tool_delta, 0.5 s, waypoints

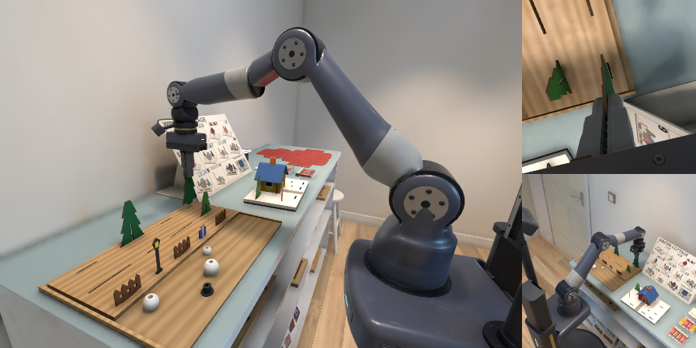R -211 231 724, 0 100 0, -92 0 39, 3. Base. Camera 356, 1 30 95, 100 -3 0

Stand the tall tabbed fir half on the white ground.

R339433414499500497498 B500500500
